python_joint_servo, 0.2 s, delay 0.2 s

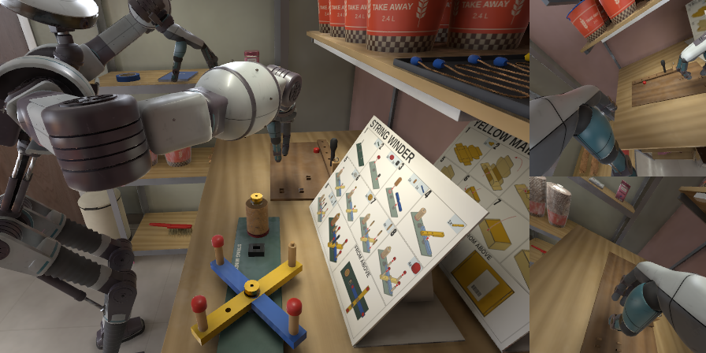R joints -36 105 68 111 109 -54 -23, 662 -340 1017, -1 -1 -100, 60 80 -1, 28, tips 21 34 153, 34 83 155, 9 82 155. L joints 147 38 -81 134 86 -97 96, 509 15 1203, 0 0 -100, -100 0 0, 119, tips 21 14 152, 30 -130 154, 6 -130 154. Torso joints 399. Camera 270 -1134 1406, 35 81 -47, 91 -41 -2
right.servo_j([-0.634, 1.831, 1.179, 1.936, 1.909, -0.945, -0.404])
right.gripper.move(0.028)
right.move_thumb(0.021, 0.034, 0.153)
right.move_index(0.034, 0.083, 0.155)
right.move_middle(0.009, 0.082, 0.155)
left.servo_j([2.572, 0.657, -1.421, 2.346, 1.507, -1.699, 1.675])
left.gripper.move(0.119)
left.move_thumb(0.021, 0.014, 0.152)
left.move_index(0.030, -0.130, 0.154)
left.move_middle(0.006, -0.130, 0.154)
torso.move(0.399)

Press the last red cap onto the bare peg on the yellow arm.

right.servo_j([-0.738, 2.091, 1.220, 1.713, 2.052, -0.902, -0.609])
right.gripper.move(0.029)
right.move_thumb(0.022, 0.034, 0.153)
right.move_index(0.034, 0.082, 0.154)
left.servo_j([2.579, 0.658, -1.414, 2.342, 1.515, -1.701, 1.671])
torso.move(0.395)
